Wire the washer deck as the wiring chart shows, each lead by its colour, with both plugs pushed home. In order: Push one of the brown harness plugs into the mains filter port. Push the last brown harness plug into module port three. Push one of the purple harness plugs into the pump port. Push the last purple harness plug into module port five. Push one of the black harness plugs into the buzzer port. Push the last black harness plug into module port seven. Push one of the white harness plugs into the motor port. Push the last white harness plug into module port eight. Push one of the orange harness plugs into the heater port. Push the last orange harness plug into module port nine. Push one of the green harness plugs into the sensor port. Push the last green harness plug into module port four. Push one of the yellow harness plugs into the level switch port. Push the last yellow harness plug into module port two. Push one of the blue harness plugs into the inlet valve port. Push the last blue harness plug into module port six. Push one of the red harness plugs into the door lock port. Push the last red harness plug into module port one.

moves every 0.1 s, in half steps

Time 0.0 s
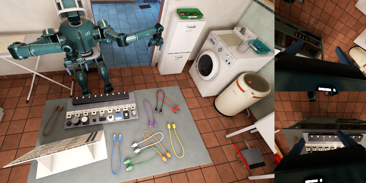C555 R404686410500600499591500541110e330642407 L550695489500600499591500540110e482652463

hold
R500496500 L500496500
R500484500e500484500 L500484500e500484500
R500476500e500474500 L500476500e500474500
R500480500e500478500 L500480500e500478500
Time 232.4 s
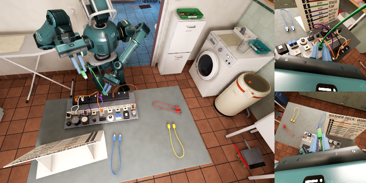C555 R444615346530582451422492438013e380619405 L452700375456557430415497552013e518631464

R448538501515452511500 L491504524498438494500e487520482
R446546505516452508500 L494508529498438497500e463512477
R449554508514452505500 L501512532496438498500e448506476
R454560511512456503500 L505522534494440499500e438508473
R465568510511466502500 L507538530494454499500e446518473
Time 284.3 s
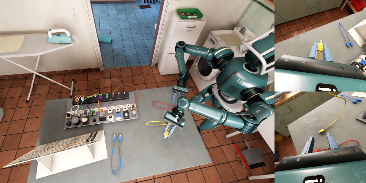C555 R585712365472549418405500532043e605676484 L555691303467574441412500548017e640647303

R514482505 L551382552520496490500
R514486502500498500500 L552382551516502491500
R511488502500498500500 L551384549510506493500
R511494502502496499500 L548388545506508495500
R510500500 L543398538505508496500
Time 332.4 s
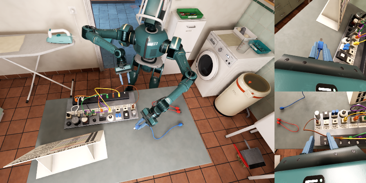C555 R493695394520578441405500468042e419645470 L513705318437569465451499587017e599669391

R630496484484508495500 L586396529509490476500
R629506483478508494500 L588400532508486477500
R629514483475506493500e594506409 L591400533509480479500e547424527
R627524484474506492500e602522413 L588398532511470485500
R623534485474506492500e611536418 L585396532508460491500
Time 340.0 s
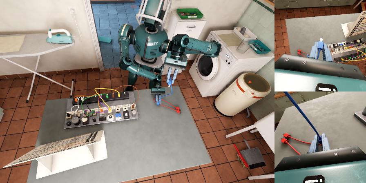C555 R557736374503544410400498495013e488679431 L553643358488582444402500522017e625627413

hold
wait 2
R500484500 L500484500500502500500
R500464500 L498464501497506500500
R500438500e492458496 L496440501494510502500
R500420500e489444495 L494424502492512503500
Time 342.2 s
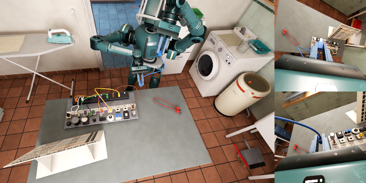C555 R514681381516548414401507486013e434650449 L530606374482587454406470482017e594607422

R381478483505500486500 L432528567530466520500
R380482479504502485500e425514587 L428528568533468518500
R381484476502502486500e438510585 L425528567536470518500
R379492477501502492500 L420528564537470517500
R377500481502502496500 L417528556539468519500
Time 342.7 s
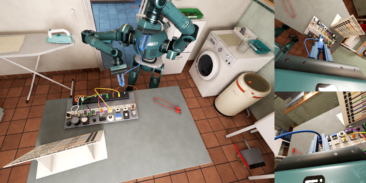C555 R482676376521549415403519487013e414655472 L511613392477594476423467445017e581607422

R376512489503500500500 L413528544541466519500
R377522498502500506500e471512568 L410528533544464520500
R379530507502498513500 L408528523544462522500
R381536513503498518500 L408528513542460524500
R384546518503496520500 L408528503542458526500
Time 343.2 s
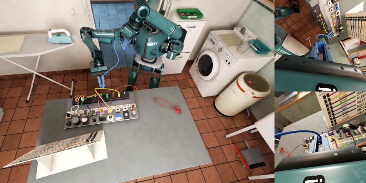C555 R448683376518552417402512487013e407659490 L487621401463593503453484413017e565612420

R392550522503496520500 L413530497537458527500
R417560519502498516500 L434542494527466523500
R448570513501498512500 L456558495517478517500
R475582506e499518508 L481574494509488508500e541520465
R492590503e499518498 L495588496502496503500
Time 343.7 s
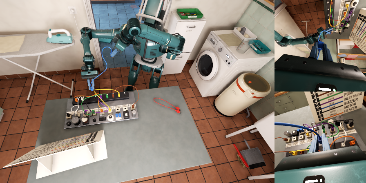C555 R429701380513556418401500484013e405666498 L471635400446583511480500402017e567619413

R501592502 L502592499
R503588500 L503588500
R502568499 L502568499
R500546500 L500546500
R501524502 L500524500
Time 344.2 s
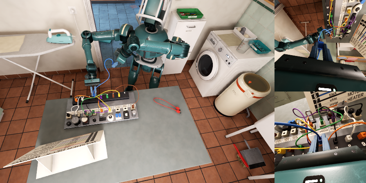C555 R429721380513556418401500484013e405672496 L471655400446583511480500402017e574625406

hold
R500500500
hold
R499498498
R500490493
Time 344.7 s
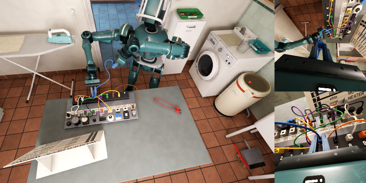C555 R429722380513556418401500484013e405672496 L471656400446583511480500402017e574625406

R502484486
R501492482
R500504480
hold
R499502496
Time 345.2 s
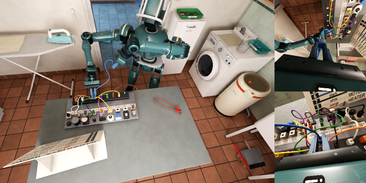C555 R430720376513556418401500484013e406672492 L471656400446583511480500402017e574625406

R500500500
hold
R500502500
R499512498
R500524497
R500526500e500504497
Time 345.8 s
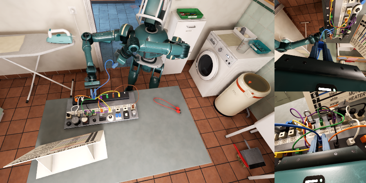C555 R430723376513556418401500484013e406673492 L471656400446583511480500402017e574625406

R499520506e500502500
R498510514e498504511
R498504521e497504520
R495502524e495496524
R498502521
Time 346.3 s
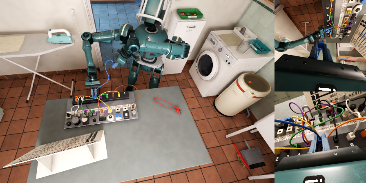C555 R429726380513556418401500484013e406673495 L471656400446583511480500402017e574625406

R499500508
R501500494
hold
hold
R500500500
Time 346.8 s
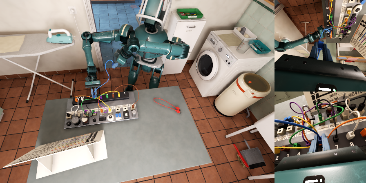C555 R429726380513556418401500484013e406673495 L471656400446583511480500402017e574626406

hold
R500500500
R498500507
R493500515
R490500517
R490500517
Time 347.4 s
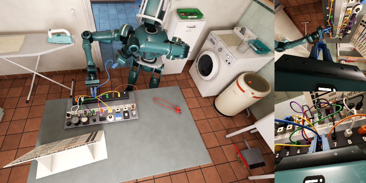C555 R427726383513556418401500484013e405673497 L471656400446583511480500402017e574626406

R490500517
R492500516
R494500509
hold
R500500500
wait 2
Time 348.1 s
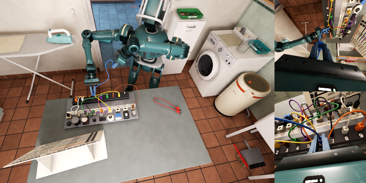C555 R426726386513556418401500484013e405673501 L471656400446583511480500402017e574626406

R500496503
R501494502
R503490490
R505488476
R508492470
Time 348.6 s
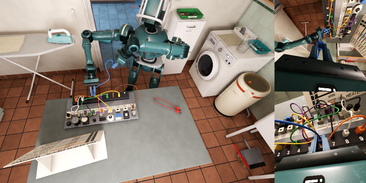C555 R427724383513556418401500484013e405672499 L471656400446583511480500402017e574626406

R510500470
R511510482
R511514492
R506510498
hold
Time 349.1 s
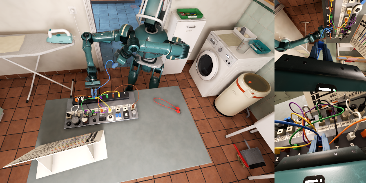C555 R429726379513556418401500484013e406674494 L471656400446583511480500402017e574626406

hold
hold
R500504503
R498508504500498500500
R498514504
R500518503500498500500
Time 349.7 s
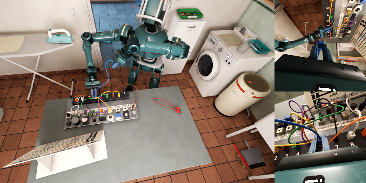C555 R429727380514555418401500483013e406674495 L471656400446583511480500402017e574626406

hold
R500512500
hold
hold
R500514500
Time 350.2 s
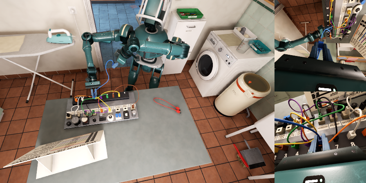C555 R429728380514555418402500483013e406674495 L471656400446583511480500402017e574626406

R500522500
R500528500
R500532500
R500532500
hold
hold
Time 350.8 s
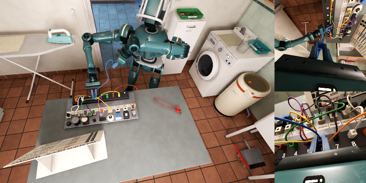C555 R429729380514554417402499483013e406676495 L471656400446583511480500402017e574626406

R500518500e501494494
R500510500e501492494
R500504500e500494497
R501498502e500496500
R501496502e500496500
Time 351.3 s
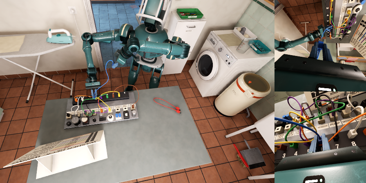C555 R429729380514555418402500483013e406674494 L471656400446583511480500402017e574625405

Re500496500
hold
hold
R501496502500500500515
hold
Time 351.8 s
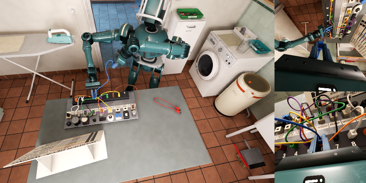C555 R429729380514555418401500483014e406674494 L471656400446583511480500402017e574625405

hold
hold
R498500501
R499492508
R497484520
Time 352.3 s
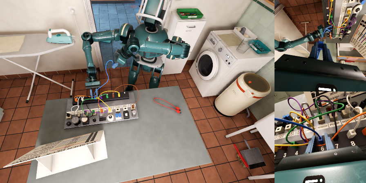C555 R429729380514555418401500483028e406674495 L471656400446583511480500402017e574625405

R494470532 L500502500
R492456543503500500500 L502506496
R495440551507502502500 L503524483500496500500
R500426554511502505500 L503546470500492500500
R500416554516504505500 L507568455499488498500
